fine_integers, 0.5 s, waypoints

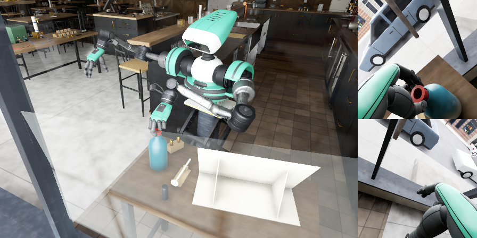R 461 -459 337, 0 0 -100, 100 0 0, 96, tips 15 -12 123, 24 105 124, 6 106 125, -10 40 66, -21 39 60. L 514 67 203, 2 2 -100, -99 -16 -3, 25, tips 15 -25 124, 25 -65 126, 6 -65 125, -10 -42 56, -22 -41 51. Base. Camera 1123 704 802, -66 -55 -52, -65 76 2
46074,-45873,33666,-22214,-22211,-4,9600,1506,-1228,12299,2372,10539,12434,609,10630,12534,-1015,3999,6646,-2115,3898,6006,51363,6675,20341,-23669,20154,-46,2493,1518,-2488,12439,2464,-6502,12593,610,-6460,12496,-1013,-4179,5604,-2185,-4141,5071,0,0,0

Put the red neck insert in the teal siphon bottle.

46112,-45850,33654,-22219,-22209,-7,9600,1492,-1200,12307,2377,10543,12432,543,10631,12533,-1024,4030,6629,-2146,3899,6039,51345,6743,19771,-23675,20148,-19,5094,1516,-1332,12425,2447,-7740,12573,610,-8284,12489,-1010,-4251,6133,-2185,-4040,5369,16,-14,-1
